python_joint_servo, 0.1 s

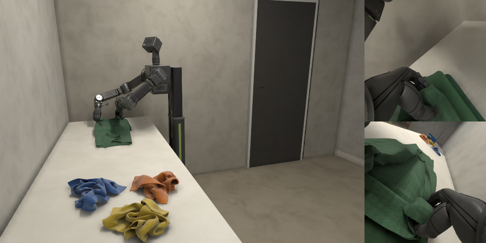R joints 53 36 -67 69 97 -58 -64, 553 -156 856, 0 1 -100, 18 98 1, 41, tips 12 14 105, 18 68 105, 3 67 105, -11 66 102, -23 68 92. L joints 51 7 -88 92 49 -51 3, 365 -165 854, 0 -1 -100, -14 99 -1, 44, tips 12 -8 104, 18 -65 106, 4 -65 105, -11 -65 103, -23 -67 92. Torso joints 792. Base. Camera 460 2147 1372, -27 -93 -24, -96 28 -2
right.servo_j([0.921, 0.632, -1.167, 1.199, 1.686, -1.013, -1.111])
right.gripper.move(0.041)
right.move_thumb(0.012, 0.014, 0.105)
right.move_index(0.018, 0.068, 0.105)
right.move_middle(0.003, 0.067, 0.105)
right.move_ring(-0.011, 0.066, 0.102)
right.move_little(-0.023, 0.068, 0.092)
left.servo_j([0.890, 0.130, -1.535, 1.602, 0.861, -0.884, 0.054])
left.gripper.move(0.044)
left.move_thumb(0.012, -0.008, 0.104)
left.move_index(0.018, -0.065, 0.106)
left.move_middle(0.004, -0.065, 0.105)
left.move_ring(-0.011, -0.065, 0.103)
left.move_little(-0.023, -0.067, 0.092)
torso.move(0.792)
base.move(0.000, 0.000, 0.000)

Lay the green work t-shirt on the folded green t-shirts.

right.servo_j([0.918, 0.634, -1.169, 1.190, 1.684, -1.016, -1.120])
right.gripper.move(0.052)
right.move_thumb(0.012, 0.009, 0.105)
right.move_index(0.018, 0.072, 0.105)
right.move_middle(0.004, 0.074, 0.105)
right.move_ring(-0.011, 0.070, 0.102)
right.move_little(-0.023, 0.071, 0.092)
left.servo_j([0.890, 0.117, -1.534, 1.587, 0.862, -0.883, 0.052])
left.gripper.move(0.058)
left.move_thumb(0.013, 0.002, 0.103)
left.move_index(0.018, -0.070, 0.106)
left.move_middle(0.004, -0.071, 0.105)
left.move_ring(-0.011, -0.071, 0.103)
left.move_little(-0.023, -0.073, 0.092)
